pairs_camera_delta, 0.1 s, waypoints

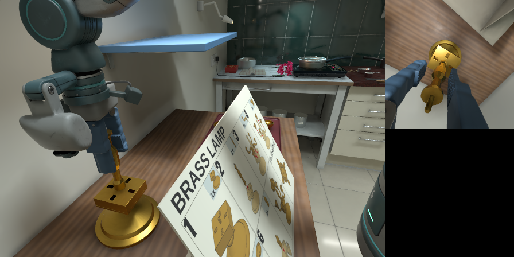R -164 70 397, 5 89 45, -6 45 -89, 50. Base. Camera 412, -5 -89 -45

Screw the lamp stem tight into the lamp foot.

position x=+0 y=-2 z=+2 rotation rx=+0.0 ry=+0.2 rz=+0.1 grip=-11 | base forward=+0 left=+1 turn_left=+0.0
